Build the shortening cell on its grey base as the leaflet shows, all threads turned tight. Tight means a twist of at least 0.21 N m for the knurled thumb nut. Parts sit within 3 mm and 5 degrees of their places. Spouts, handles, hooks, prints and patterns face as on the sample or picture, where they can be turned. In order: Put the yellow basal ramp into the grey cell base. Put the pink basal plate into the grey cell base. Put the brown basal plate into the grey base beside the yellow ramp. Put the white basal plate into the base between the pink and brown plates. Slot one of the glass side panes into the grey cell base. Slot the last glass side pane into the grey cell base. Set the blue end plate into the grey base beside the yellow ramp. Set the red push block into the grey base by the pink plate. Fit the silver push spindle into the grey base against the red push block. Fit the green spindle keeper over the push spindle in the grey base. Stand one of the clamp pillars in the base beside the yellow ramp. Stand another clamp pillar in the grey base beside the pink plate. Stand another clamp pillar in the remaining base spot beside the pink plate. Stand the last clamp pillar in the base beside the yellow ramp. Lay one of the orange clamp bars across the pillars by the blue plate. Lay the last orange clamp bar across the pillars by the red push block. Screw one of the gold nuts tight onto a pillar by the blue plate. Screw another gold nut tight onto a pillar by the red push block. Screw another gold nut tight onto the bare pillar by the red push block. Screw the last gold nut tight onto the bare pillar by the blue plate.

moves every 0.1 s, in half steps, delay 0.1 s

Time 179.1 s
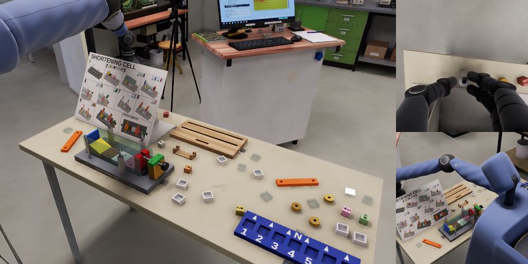C532 R420659602504600498589495454021t500478676i515520678m485522678e424536497

Rt500504501
Rt500503501m500495500
Rt500501499i500498499m500498499
Rt500506497i500496498m500496498
Rt500510495i500493497m500493497
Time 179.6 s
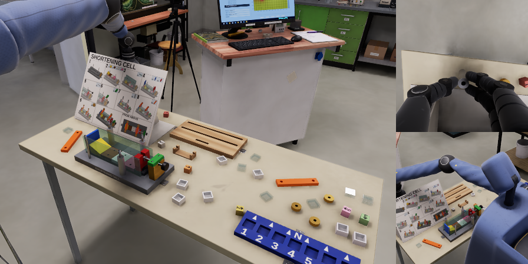C532 R420660602504600498589495454013t500481676i515516678m485517678e424537498

hold
Rt500509497i500493498m500492498
R498496495t500507498i500494498m500494498
Rt500505499i500496499m500495499
Rt500505498
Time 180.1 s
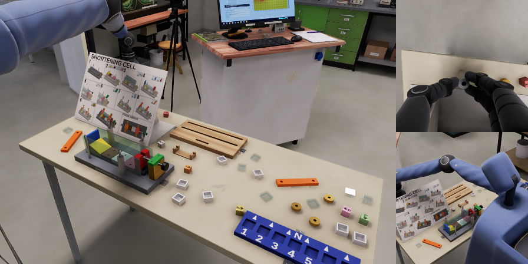C532 R420660602504600498589495454010t500483676i515515677m485516678e424537497

hold
Rm500495498
hold
R499490497
R499478497
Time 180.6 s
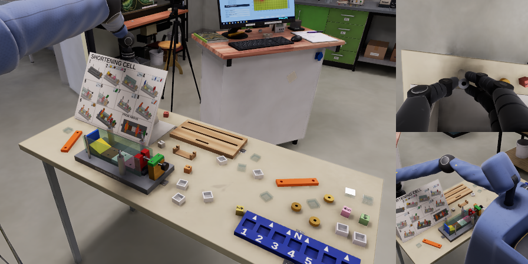C532 R420660601504600498589495454010t500483676i515515678m485516678e424537497

R497456497
R497432497
R497406497t500507497i500495498m500494498
R497384497t500508497i500494498
R496372494t500509496m500492497
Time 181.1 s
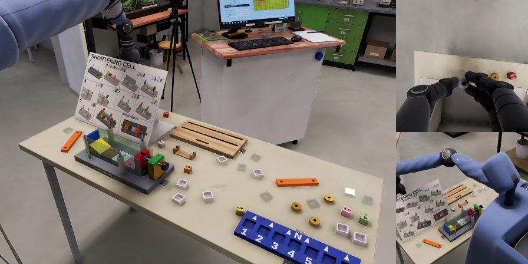C532 R420643602505600499589495454010t500483675i515515677m485516678e426526496

R496368494t500509497i500493498
R495366490
R495370484
R495372473497502501500e486420478
R490378461497504501500e498418470
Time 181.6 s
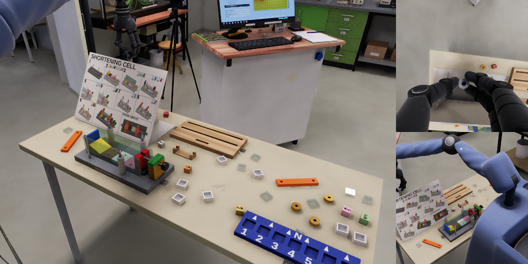C532 R420607599504600499588496454010t500483676i515515678m485516678e427503491

R486392447498506499500e507416462
R486410436498508499500e517420455
R483432425498508499500e534434450
R481450413497510501500e545440443
R480468398497512501500e551442437
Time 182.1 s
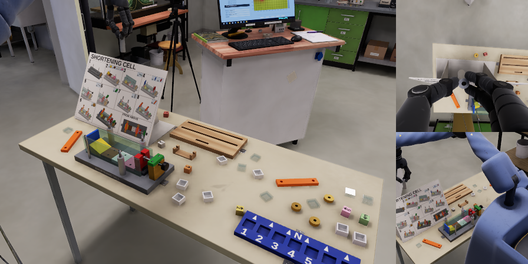C532 R417584585505600499586495449010t500483676i515515678m485516678e434478477

R478484385497514501500e563454433
R474494377497514501500
R474496373497514501500
R473500370497514501500
R473502370497516501500
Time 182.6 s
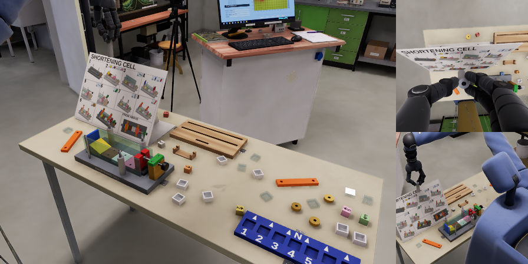C532 R411579550505600499578496437010t500483676i515515678m485516678e453465457

R473506370497516501500e563498439
R473512370497514501500e556500441
R471520369497514501500e556508447
R474530373497516501500e553518455
R476542380497514501500e548524464
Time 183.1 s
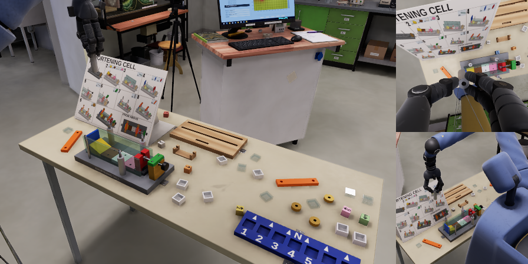C532 R405582515504600499568497427010t500483676i515515678m485516678e470464439

R476556386495512502500e544532475
R476568397495512502500e540540488
R479584413497510501500e535552503
R483596431497508501500e530562519
R486602449497506501500e523568531
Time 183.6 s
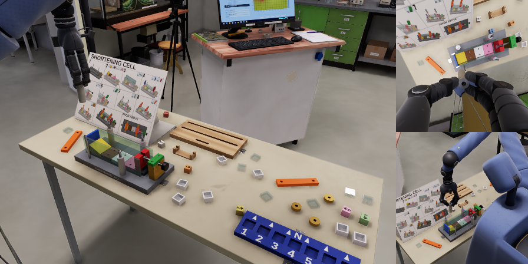C532 R400601487503600498560496420009t500483676i515515678m485516678e481472434

R491600465500504500500e517568536
R494588479500502500500e512564532
R493566489e511552525
R494538494
R497516497
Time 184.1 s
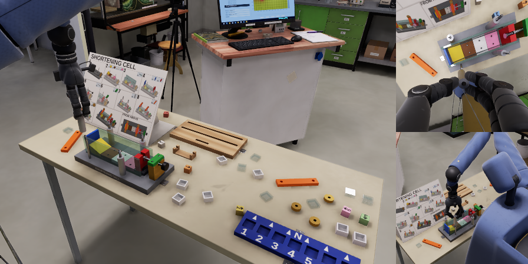C532 R399625480503600497558496419009t500483676i515515678m485516678e484488443

R498504499t500507497i500494498m500493498
R498500499t500506498i500496498m500494498
hold
hold
hold
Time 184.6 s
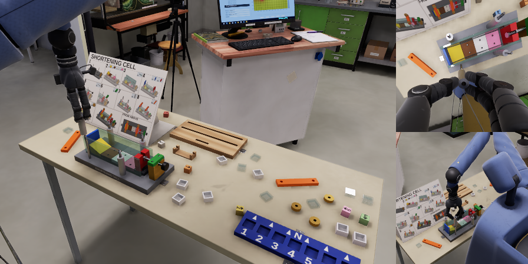C532 R399626480503600497558496419010t500483676i515515677m485516678e484490444

hold
R496498501
hold
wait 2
R497502501499502497500
R497508501498502495500
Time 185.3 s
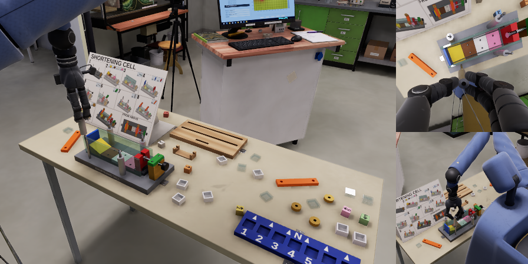C532 R399626481503600497558496419010t500483676i515515677m485516678e484490445

R497510501
R496508501
R496506499
R497506497
hold
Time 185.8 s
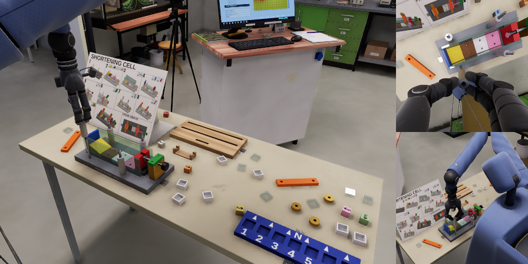C532 R399629481505600496557494418010t500483676i515515677m485516678e482492448

Rt500508497i500495498m500493497
Rt500509496i500494498m500492497
Rt500510496i500493498
R497500501m500492497
R498514499
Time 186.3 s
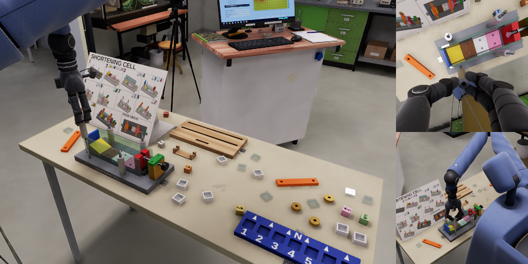C532 R399630481505600496557494418009t500483676i515515678m485516678e482492448

R496530499
R496546499e503536516
R496556499e504542518
R496560499500500500500e504552520
R499558497e505550516
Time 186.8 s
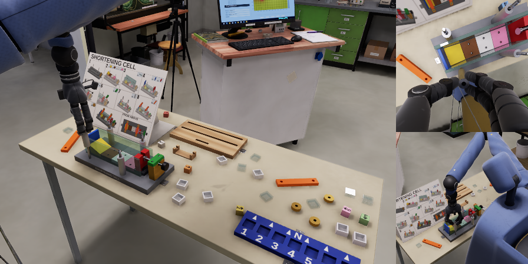C532 R398642481505600496557494418009t500483676i515515678m485516678e482500452

R497550497
R494534498
R497524497
R497518497
R496510499
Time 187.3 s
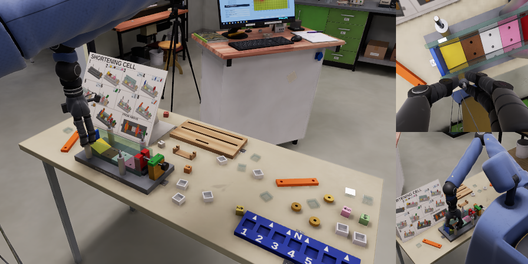C532 R399653481505600496557494418009t500483676i515514678m485516677e482510457

hold
hold
hold
R495496496500498500500t500505499i500497499m500496499
R495496496500494500500t500501500i500499500m500499500
R495496496500490500500t500499500i500502500m500502500
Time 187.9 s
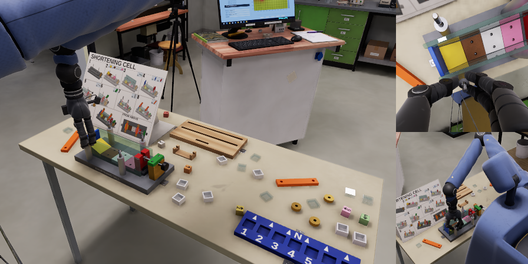C532 R399654480505600496558494419010t500483676i515515678m485516677e482511457

R495496496500486500500t500497500i500503500m500503500
R495492496500486500500t500497500i500504500m500504500
R494488498500490500500t500497499
R496484499
R498480499t500500499
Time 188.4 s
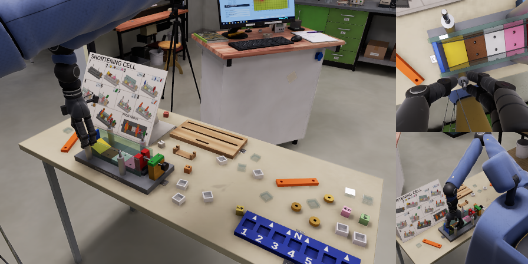C532 R398653480505600497566494425018t500479676i515519678m485520678e481510457

R498478499
R496478499t500500501i500502500e501482492
R496486499t500499501m500501500
Rt500498501
R498498499
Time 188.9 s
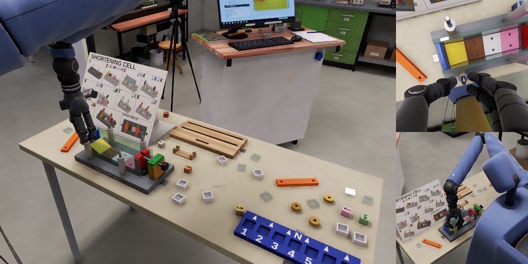C532 R398649480505600497567494426020t500478676i515521678m485521678e481506456

hold
R498496499t500495500i500504500m500504500
R496488499t500487500i500513500m500513500
R494476500500498500500t500484500i500516500m500516500
R486462510500492500500m500513500
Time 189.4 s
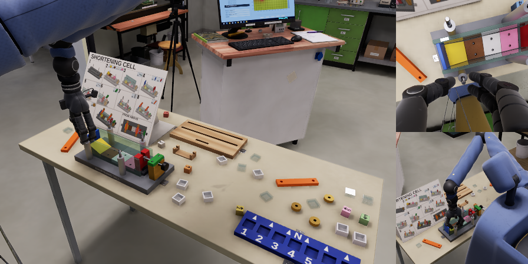C532 R398648480505600496566494426030t500472676i515526678m485525678e481505455

R476450526500484500500
R462450544500472500500
R449462557500464500500e455470531
R445474562501462503500e452480534
R448486560501462503500e457490534
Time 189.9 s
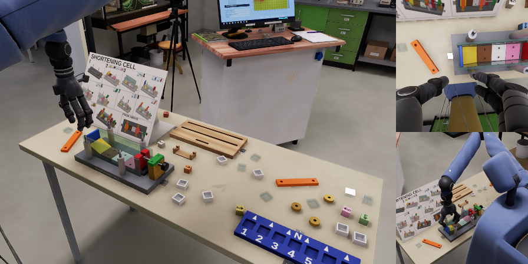C532 R391637489505600498580494440055t500460676i515538678m485538678e474497459

R452498555501464503500
R452508555501466503500
R448526558501464503500
R448548558501464503500
R455568552502468501500e455550550
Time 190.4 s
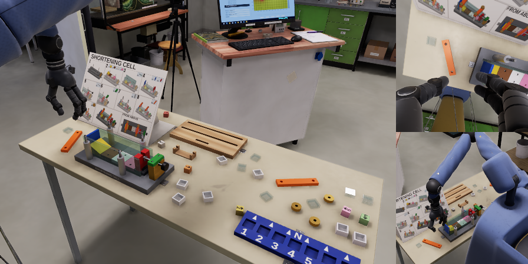C532 R377639506504600499596496472055t500460676i515538678m485538678e460498471

R465582541502474501500e461558546
R477582524502484501500e478562535
R489570509e490558522
R496548501502498501500e501542511
R498526499e505526504
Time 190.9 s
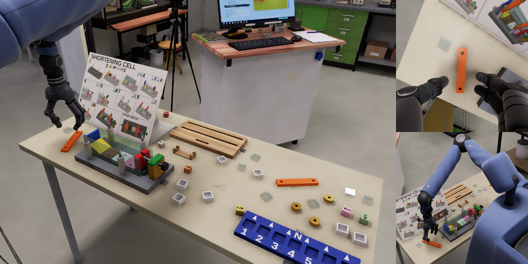C532 R369659515503600499600497492055t500460676i515538678m485538678e450512482

R498510499e504512501
Re504506499
hold
hold
R499516497t500504500i500495500m500496500
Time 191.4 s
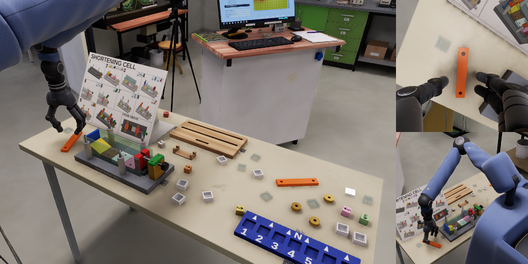C532 R369663515503600500600497493055t500460676i515538678m485538678e450515483

R499534497t500512500i500488500m500488500
R498542499500502500500i500488500
R498540499t500512500i500487500m500488500
R496534499t500504500i500497500m500497500
R496526499t500504499i500496499m500497499e496518505
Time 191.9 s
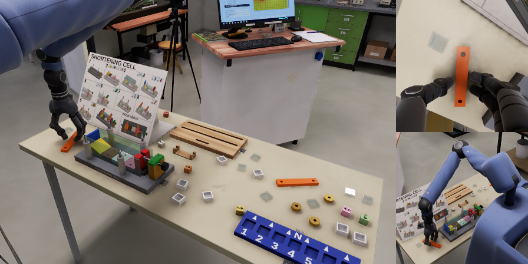C532 R369673515503600499600497492029t500474677i515524678m485525678e450522485

R498512499t500503500i500496500m500497500
Rt500503501i500495500m500496500
Rt500498501i500501500
Rt500501500i500498499m500499500
Rt500506498i500494498m500496499
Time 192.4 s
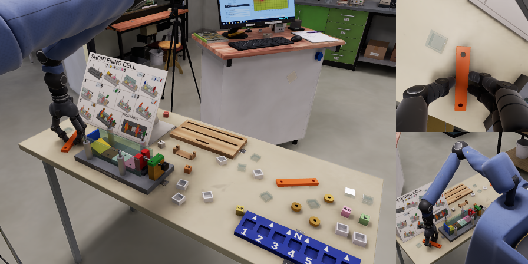C532 R369674515502600500600498492025t500475677i515523679m485523678e449524485

Rt500512496i500490497m500493497
Rt500513496i500490497m500492497
Ri500490497m500492497
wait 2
R499490497
R499474497
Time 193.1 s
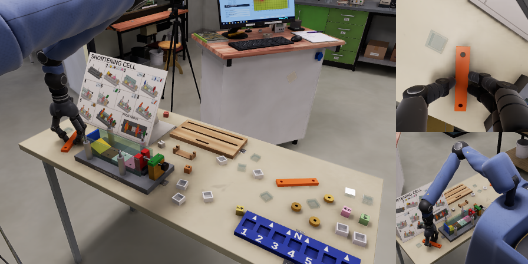C532 R369675515502600500600498492022t500476676i515521678m485522677e450524485

R499444497
R504416495501502498500
R512394489500504500500
R520384484500508500500e534418457
R538388475500514500500e542416445
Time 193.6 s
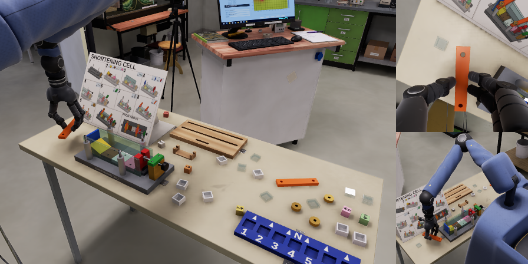C532 R371654514502600501599498489022t500476676i515521678m485522677e453511480

R554404466498520499500
R560430461498522499500
R562458460498524499500
R565480459498524499500
R567492458498524499500
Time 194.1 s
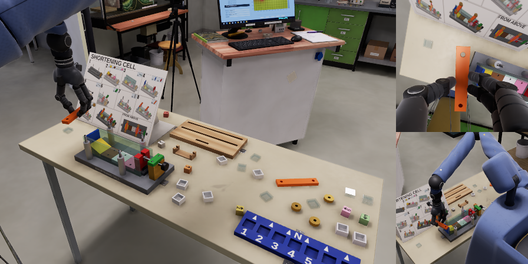C532 R387635504502600500595498470022t500476676i515521678m485522677e468495464

R568502456498524499500e561504440
R568506456498524499500e559506440
R554512466500522500500e548514451
R536518474500516500500
R517518487
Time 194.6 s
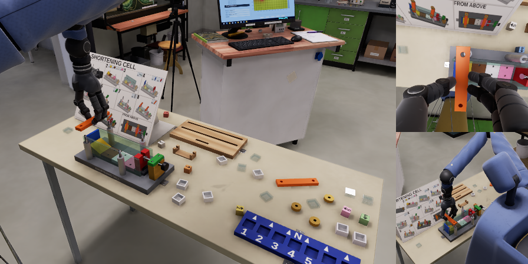C532 R405637493502600500587498450022t500476676i515521678m485522677e484496448

R503514497499502497500
R498506499
R496500499
hold
hold
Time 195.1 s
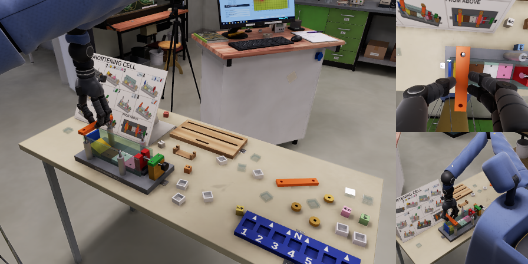C532 R407640492503600499586497448022t500476676i515521678m485522677e486499447

R498504499503502499500
R498510499505504498500
R496510499
R496508499
R498508499
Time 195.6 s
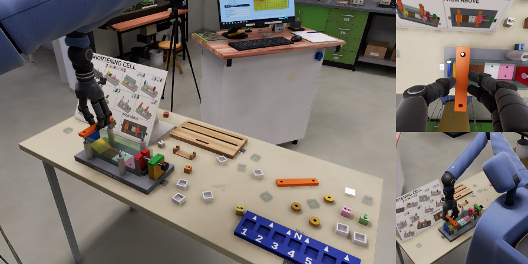C532 R407642492503600501585498447022t500476676i515521678m485522677e486500448

R498506499
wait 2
R496498499
hold
R496500499
R496510499
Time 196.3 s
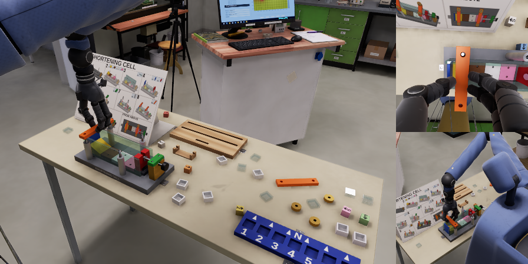C532 R407644492503600501585498447022t500476676i515521678m485522677e486502448

R498520499
R498522499
R497518501
hold
R496500499
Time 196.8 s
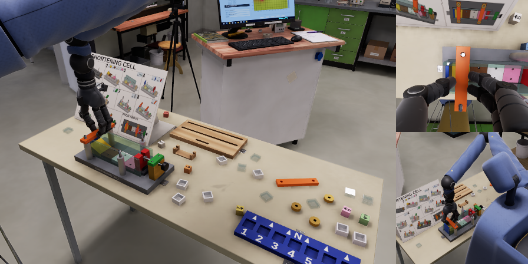C532 R407649492503600501585498447022t500476676i515521678m485522677e486506450

hold
hold
R498498499t500509497i500493498m500494499
Rt500503499i500498499m500498499
Rt500499500i500501500m500501500
Rt500498500i500502500m500502500
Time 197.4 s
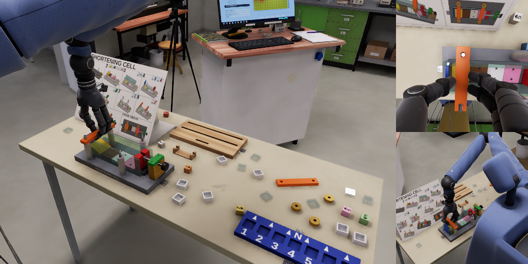C532 R407649492503600501585498447023t500476676i515522678m485522678e486506450

Rt500497500i500503500m500503500
Rt500496500i500504500m500504500
Rt500495500i500506500m500505500
Rm500504500
Rm500503500
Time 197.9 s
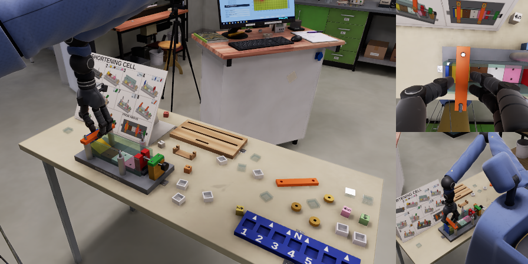C532 R407649492503600501585498447033t500471676i515526678m485527678e486506450

Rt500499500
hold
hold
R499488497t500491500i500509500m500508500
R503478497m500509500
R519468494500504500500e517474468
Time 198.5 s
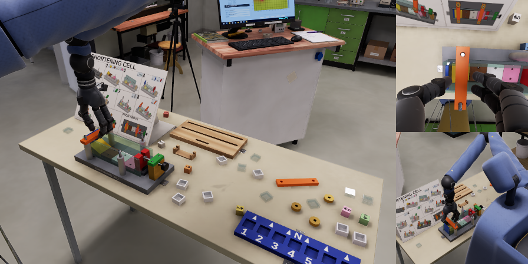C532 R407648492503600501585498447046t500465677i515533678m485533678e486506450

R539462490500508500500
R569462483500510500500
R594468477498514499500
R612476475498516499500e562494394
R621482474500518500500e560500385
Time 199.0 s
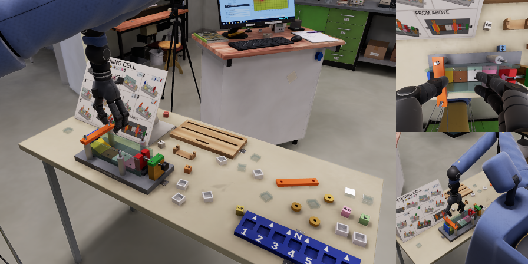C532 R426639488503600500579498439055t500460676i515538678m485538678e496500433

R625484473500520500500e555502383
R623488474498520499500
R624490472499518497500
R625492473501518498500e534516400
R625492473501520498500e527514408
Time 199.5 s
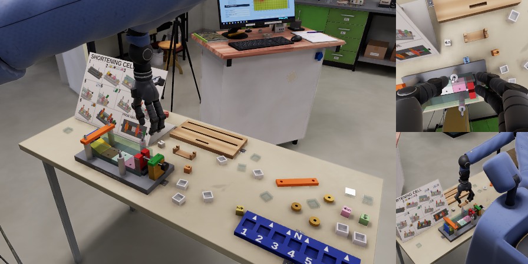C532 R461637481502600500567498426055t500460676i515538678m485539678e510501403

R624494472499518497500e530538413
R622494472499518497500e528552417
R619496473499518497500e520540429
R617498474499518497500e512524441
R614498476501518498500e507514449
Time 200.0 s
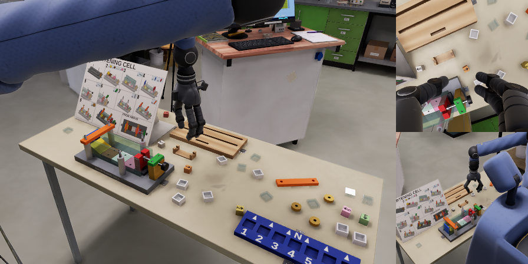C532 R496636473502600499553498415056t500460676i515538678m485539678e518509378

R614498476501518498500
R618498475499518497500
R624502472499518497500
R627502474501518498500e503514484
R625506475501518498500e502510494
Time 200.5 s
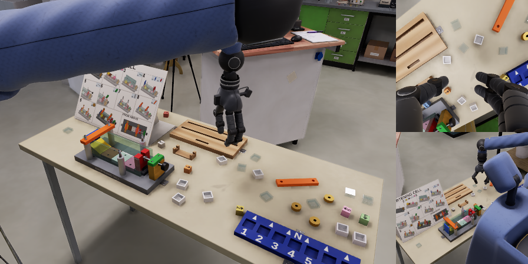C532 R526637467501600498539498408056t500460676i515538678m485539678e519514366

R625508475499520497500e502514505
R623512474499518497500e504520514
R623518474499518496500e503518522
R621526474501518496500e504522533
R617534474501518498500
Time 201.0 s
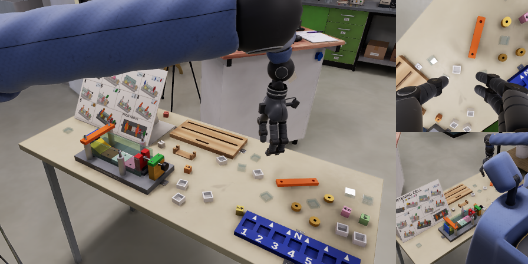C532 R565642459500600497520497402056t500460676i515538678m485539678e520517367

R607548477499516497500
R593560481499514496500
R567564489501510496500e503564552
R539560492501506496500e504568533
R516544497e502558520
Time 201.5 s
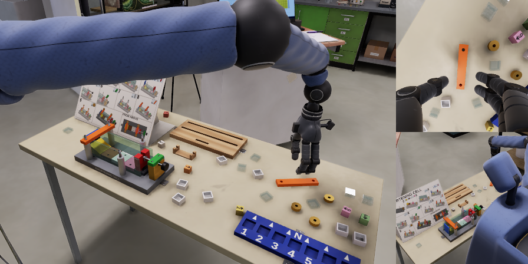C532 R590657453499600497508497400056t500460676i515538678m485539678e521528378

R500524500e501540515
R496508501501500498500e500526513
hold
hold
hold
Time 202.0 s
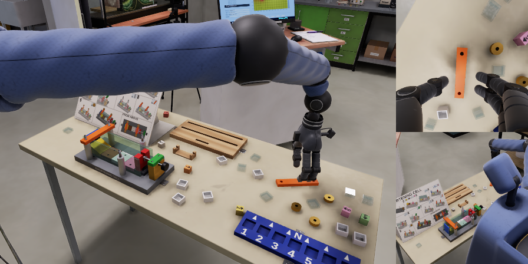C532 R592663453501600497507497400056t500460676i515538678m485539678e521535379

R496516501t500504500i500495500m500496500e500526519
R496534501t500512500i500487500m500488500e499544521
R496542501e497546522
R496540499t500512500i500487500m500488500
R496530499t500510500i500494500m500489500
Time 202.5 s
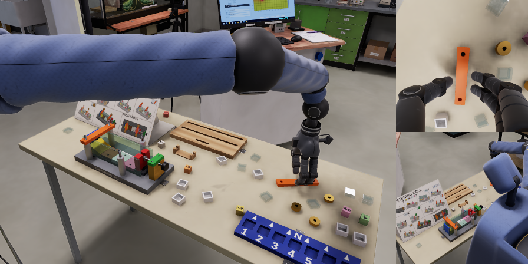C532 R592671453500600497507497400034t500471676i515527678m485528678e521541380

R496520499t500505500i500494500m500495500
R496512499t500501500i500496500m500495500
Rt500504499i500495499m500497499
Rt500509497i500492497m500493497
Rt500513495i500489496m500491496
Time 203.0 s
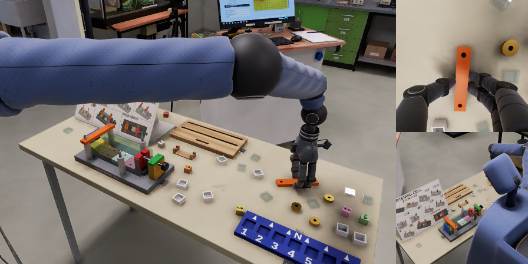C532 R592675453501600498507497400024t500476677i515522679m485522678e521544381

Rm500491497
Rt500512496
R497500497
R497492497
R494476498
R489448501
R478422501500498500500
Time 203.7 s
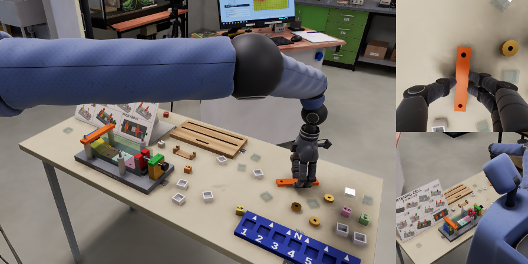C532 R592673453501600497507497400022t500477676i515522678m485522678e521543380

R461406502500494500500
R446400505498490499500
R425406508497486501500
R408420511499484502500e498462468
R395436511499482502500
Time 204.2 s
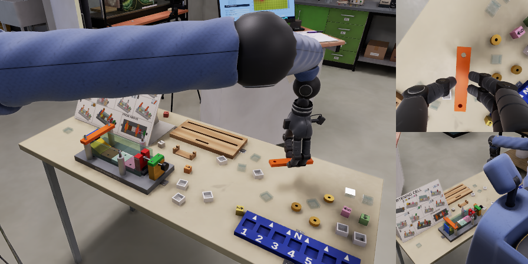C532 R580650455502600497514497401022t500477676i515522678m485522678e522531368

R384446513499478502500
R380460512499478502500
R377468515499478504500
R375478514499476504500e499492497
R375482514499476502500e499492504
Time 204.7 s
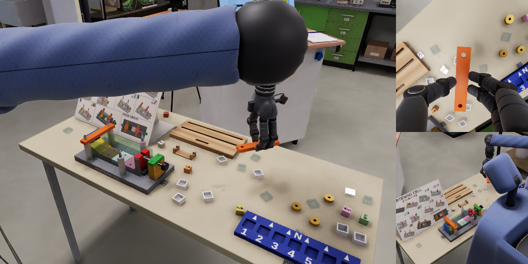C532 R549637458503600498533497406022t500477676i515522678m485522678e521526357

R377486513499478502500e499496508
R382492512499480504500e500496513
R387496514499480504500e501496517
R390496513499480502500e498482525
R385498514499478502500e496468530
